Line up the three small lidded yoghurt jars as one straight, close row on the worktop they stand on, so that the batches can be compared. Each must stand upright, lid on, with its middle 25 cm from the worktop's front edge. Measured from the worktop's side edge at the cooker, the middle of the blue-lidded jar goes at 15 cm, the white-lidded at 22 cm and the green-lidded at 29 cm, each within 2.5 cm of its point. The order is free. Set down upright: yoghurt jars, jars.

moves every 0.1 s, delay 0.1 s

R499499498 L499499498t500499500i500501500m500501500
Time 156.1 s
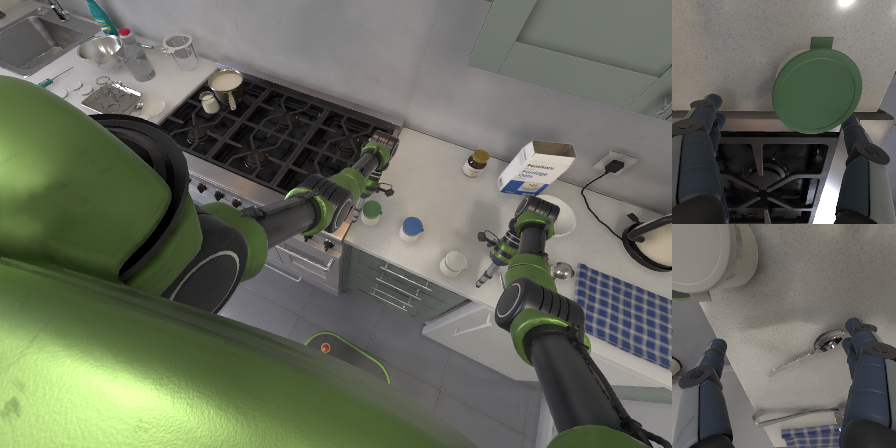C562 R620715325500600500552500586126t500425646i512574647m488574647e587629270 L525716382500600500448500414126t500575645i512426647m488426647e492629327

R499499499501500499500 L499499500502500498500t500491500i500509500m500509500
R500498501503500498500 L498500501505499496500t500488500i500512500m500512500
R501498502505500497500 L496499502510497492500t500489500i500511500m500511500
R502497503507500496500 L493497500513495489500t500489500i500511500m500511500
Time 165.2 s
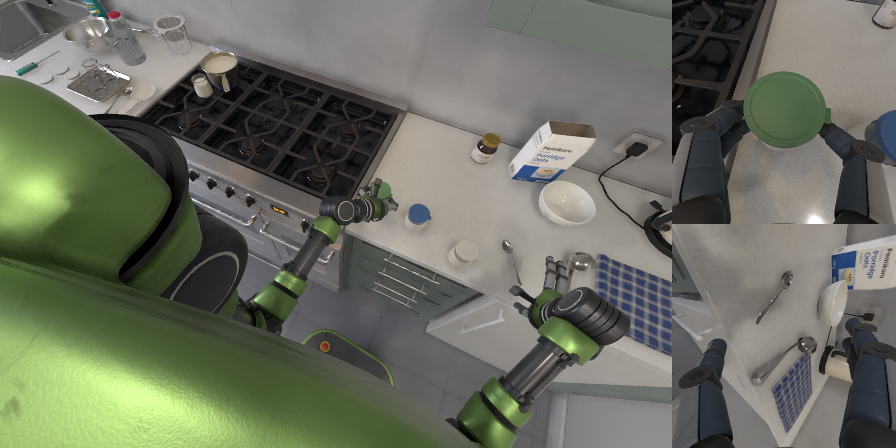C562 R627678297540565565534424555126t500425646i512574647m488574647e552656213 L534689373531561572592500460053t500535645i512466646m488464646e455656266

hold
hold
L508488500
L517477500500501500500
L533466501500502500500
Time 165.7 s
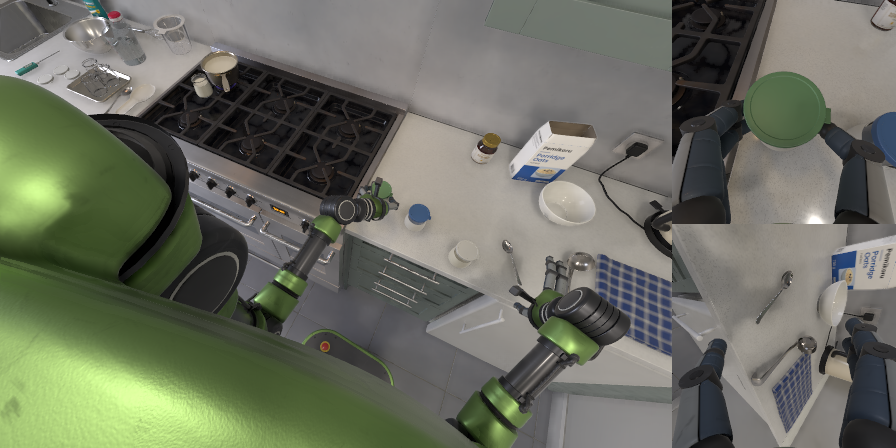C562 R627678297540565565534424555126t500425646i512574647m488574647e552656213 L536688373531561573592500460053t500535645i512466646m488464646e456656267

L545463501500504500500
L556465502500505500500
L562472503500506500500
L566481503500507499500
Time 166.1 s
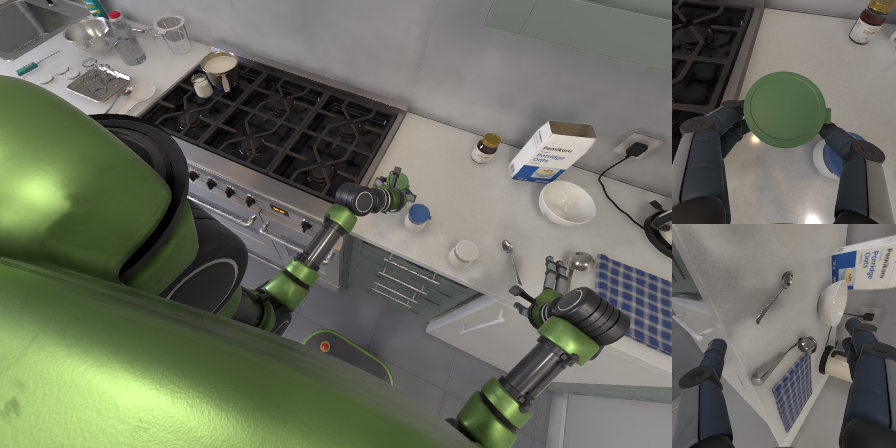C562 R627678297540565565534424555126t500425646i512574647m488574647e552656213 L550677374534562571590501457053t500535645i512466646m488464646e463656277

L569489503500508499500
L569496502500508499500
L569502502500508500500
L567510502500507500500
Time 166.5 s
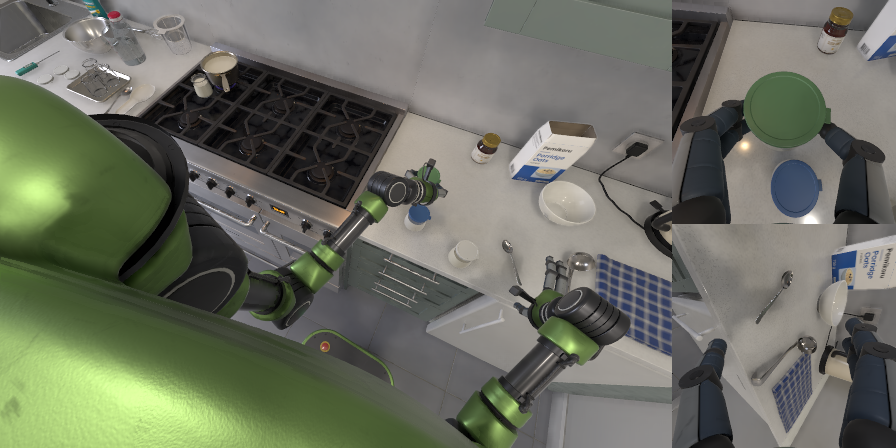C562 R626678297540565565534424555126t500425646i512574647m488574647e552656213 L570674375539562569587500450053t500535645i512466646m488464646e472654285

L564520503500507500500
L555534502500505499500
L544545502500504499500
L530547501
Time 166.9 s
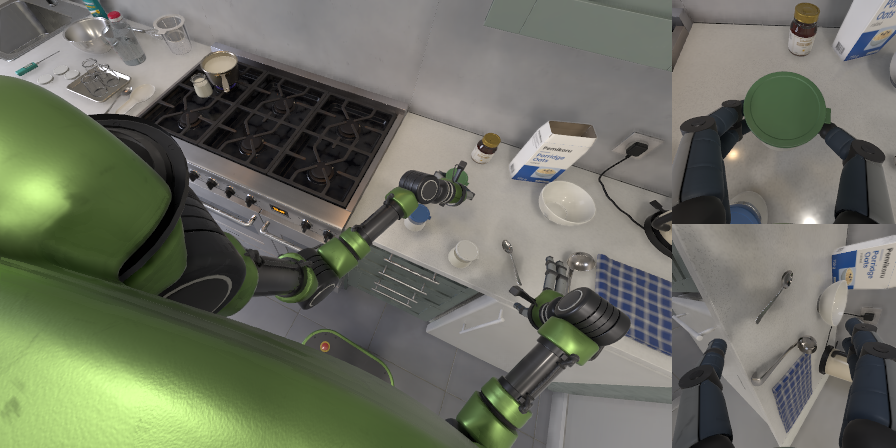C562 R626678297540565565534424555126t500425646i512574647m488574647e551656213 L593681376544562565583500444053t500535645i512466646m488464646e488648295

L519543500
L510533500500501500500
L504524499
L501514499
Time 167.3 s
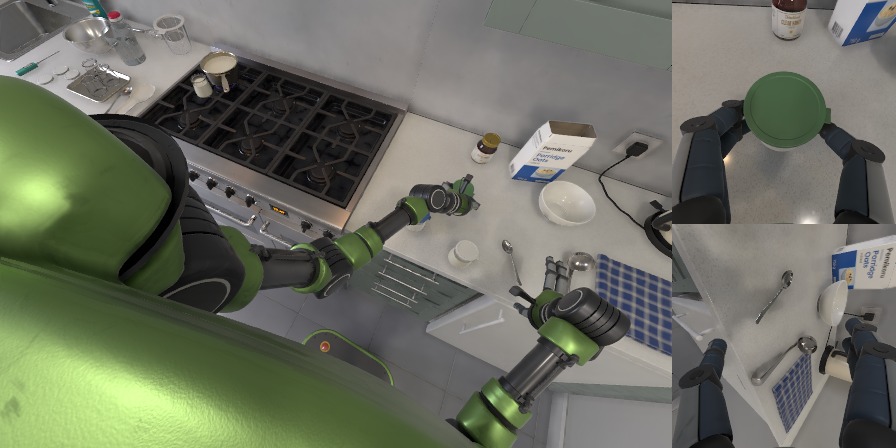C562 R626678297540565565534424555126t500425646i512574647m488574647e551656212 L600695376545561564582500442053t500535645i512466646m488464646e493645298

L500509499
hold
hold
hold
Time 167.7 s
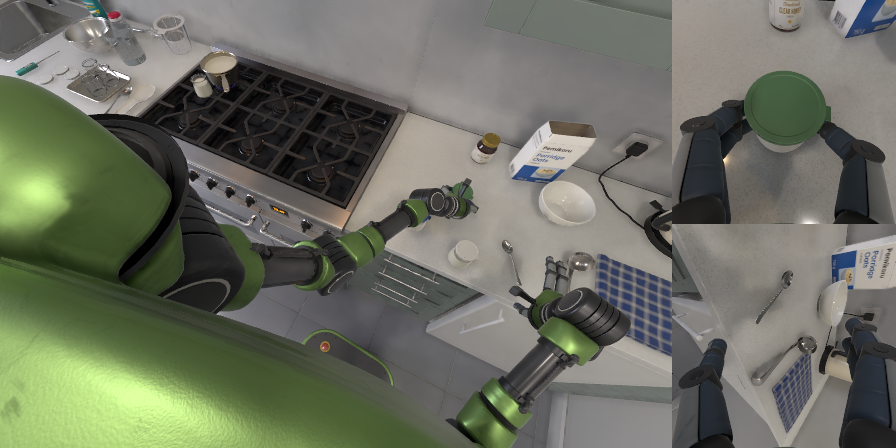C562 R626678297540564565534424555126t500425646i512574647m488574647e552656213 L601698376546561564582500442053t500535645i512466646m488464646e494645299

L498501499
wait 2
Lt500491499i500507499m500508499
L498500499t500499500i500501500m500501500
Lt500501500i500498500m500499500
Lt500503500i500497500m500497500
L498499499t500503500i500496500m500496500
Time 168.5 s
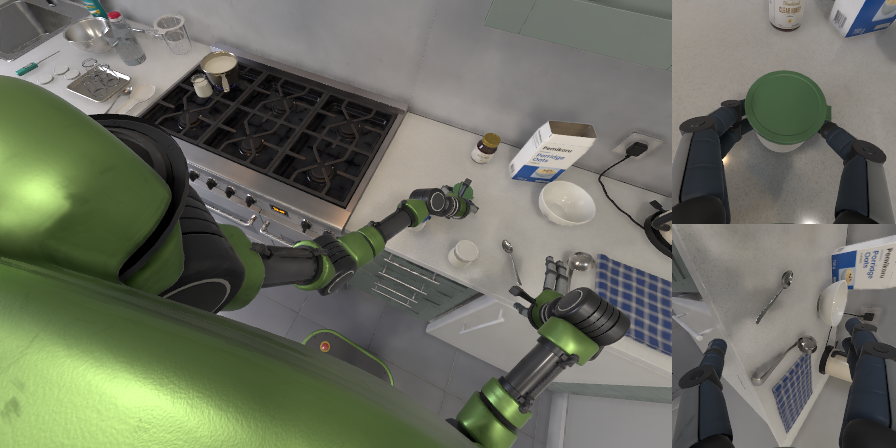C562 R626678297540565565534424555126t500425646i512574647m488574647e552656213 L601698376546562564581500442057t500537645i512464647m488462646e494645299

Lt500508500i500492500m500492500
L497497498t500516500i500484500m500485500
L496496496t500516500i500484500m500486500
L495493493m500490500
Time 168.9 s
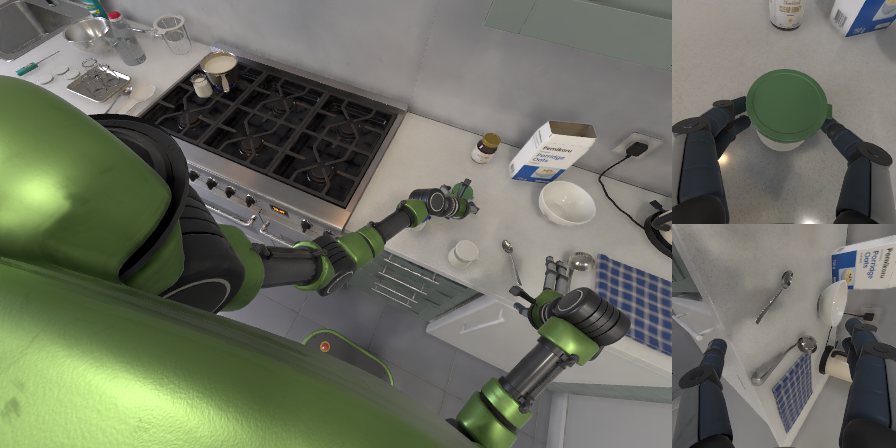C562 R626678297540565565534424555126t500425646i512574647m488574647e552656213 L600698376546562564582500442084t500551645i512451647m488450647e493645298

L493489490
L488480484
L484472478
L481465469500501500500
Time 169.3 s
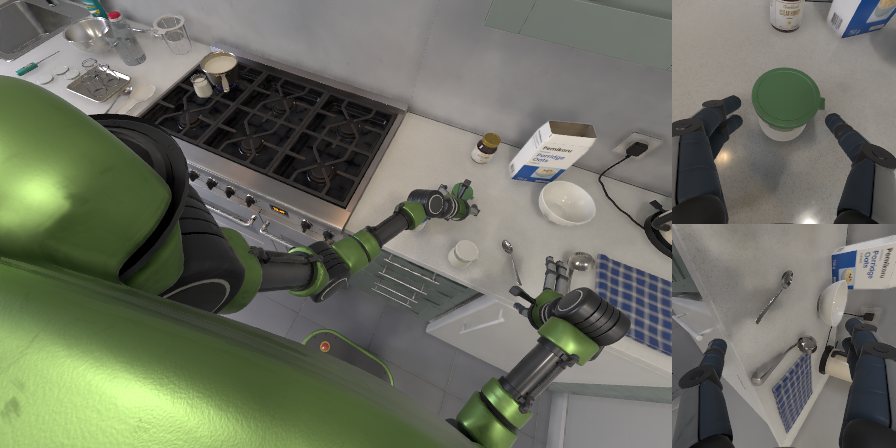C562 R626678297540565565534424555126t500425646i512574647m488574647e551656213 L598694372546562564581500442093t500556645i512446647m488446646e491647296

L480464460500502500500
L481470451500503500500
L482478444500504500500
L483485439500505500500
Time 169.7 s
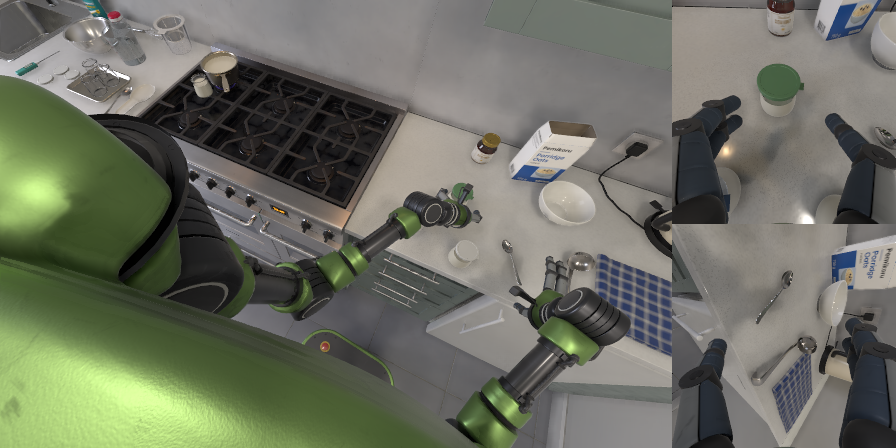C562 R626678297540564565534424555126t500425646i512574647m488574647e552656213 L593683360547562563580500440093t500556645i512446647m488445646e482652287

L484490437500506500500
L485493436500506499500
L486496436500506500500
L486498436500506500500
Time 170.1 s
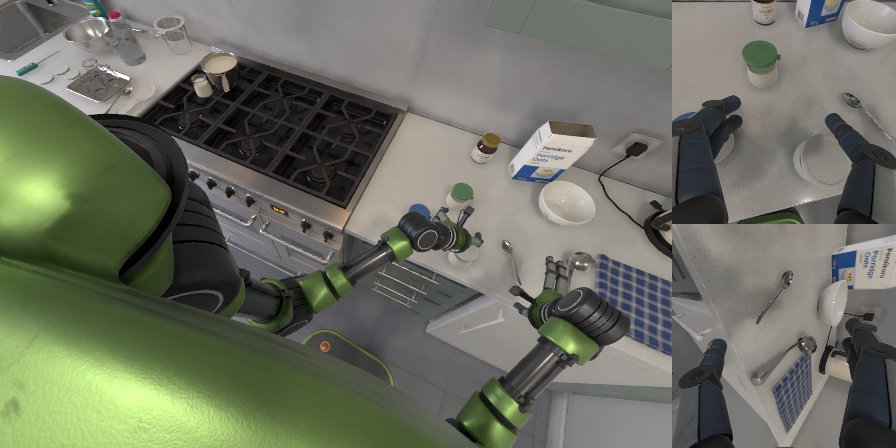C562 R626678297540564565534424555126t500425646i512574647m488574647e552656213 L587680337552562560576500435093t500556645i512446647m488445646e468656276

L488499438500505500500
L491503447500504500500
L494505460
L497505476
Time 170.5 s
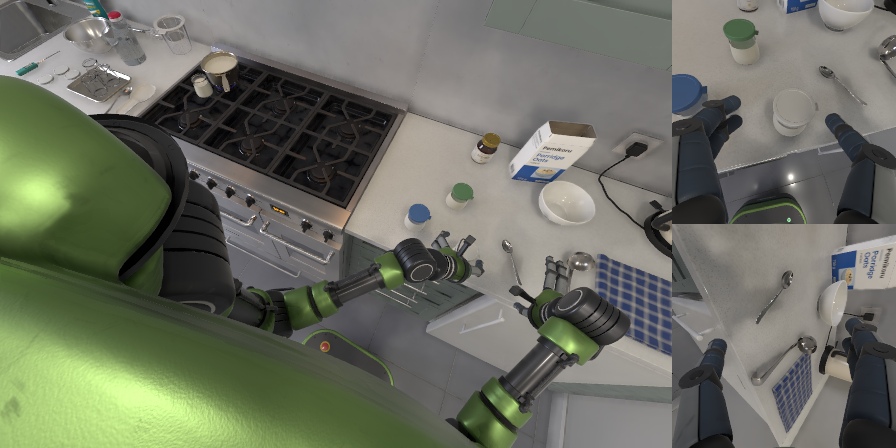C562 R627678297540564565534424555126t500425646i512574647m488574647e552656213 L584681319554562557573500431093t500556645i512446647m488445646e460656272

hold
hold
hold
hold
L503509503500501499500t500495500i500504500m500505500
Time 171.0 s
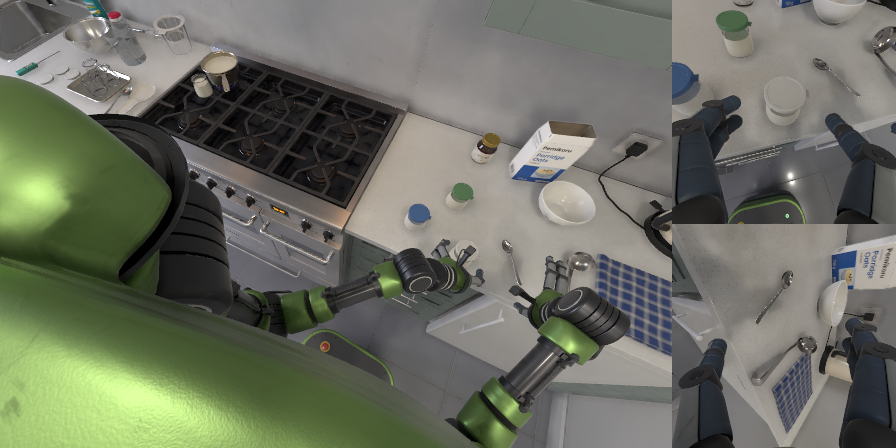C562 R627678297540565565534424555126t500425646i512574647m488574647e552656213 L584681316554562557572500431093t500556645i512446647m488445646e459656271

L508519508t500494500i500505500
L514531515t500494500m500505500
L517537518t500494500i500505500m500505500
L517535518t500494500i500505500m500505500
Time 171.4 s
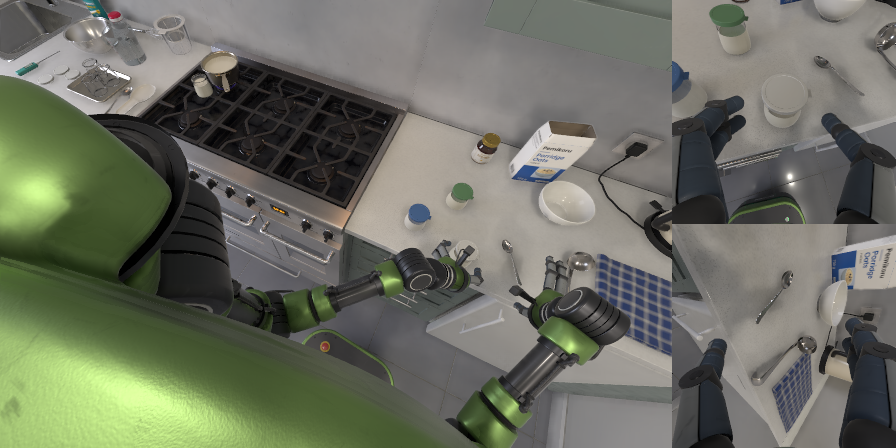C562 R627678297540564565534424555126t500425646i512574647m488574647e552656213 L588688319555561556572500430083t500550645i512450647m488450646e463656273

L515528515t500494500i500505500m500505500
L511518511t500495500i500505500m500505500
L507511508t500495500i500505500m500505500
L504506505t500495500i500505500m500505500
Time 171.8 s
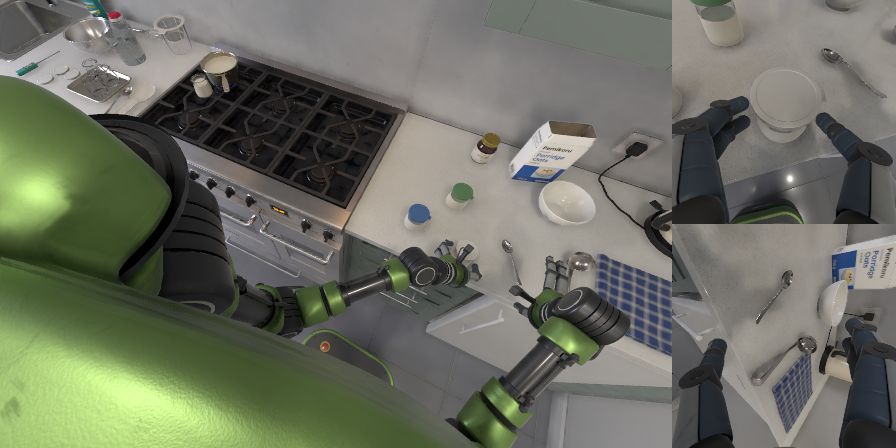C562 R626678297540565565534424555126t500425646i512574647m488574647e552656213 L592697324555561556572500430071t500543645i512456647m488456646e468656275

Lt500495500i500505500m500505500
Lt500495500i500505500m500505500
Lt500495500i500505500m500505500
Lt500495500i500505500m500505500
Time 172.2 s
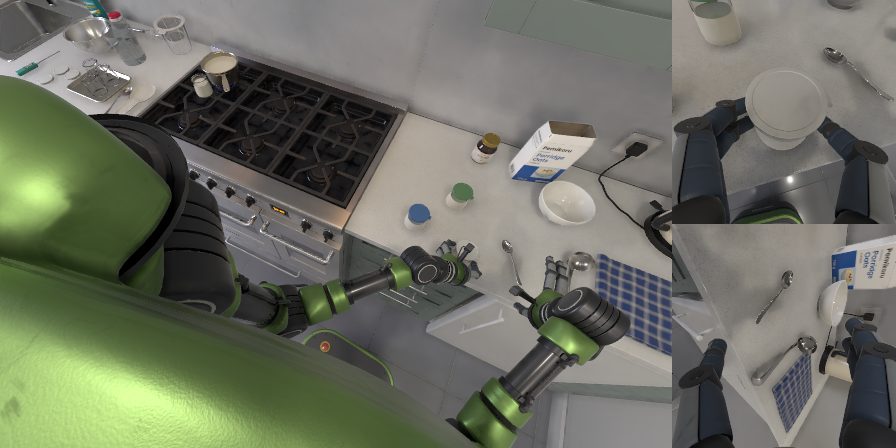C562 R626678297540565565534424555126t500425646i512574647m488574647e552656213 L593698325555561556572500430060t500538645i512461647m488461646e469656275

Lt500501500i500505500m500500501
Lt500501500i500505500
Lt500496500i500502500m500503500
Lt500488498i500506499m500509498
Lt500481496i500511498m500513497
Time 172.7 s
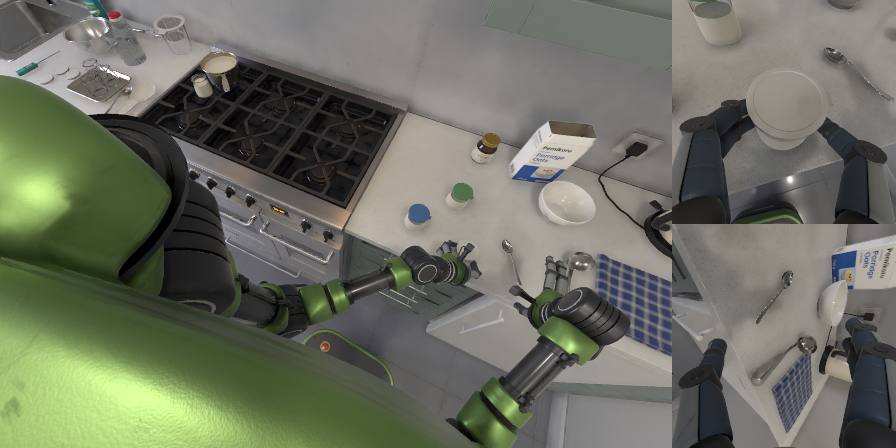C562 R626678297540565565534424555126t500425646i512574647m488574647e552656213 L593698325555561556572500430057t500537645i512465647m488462647e469656275

Lt500481495i500513497m500514497
L498498499t500481496i500514498m500515498
L498494499i500514497
L498488500500501500500
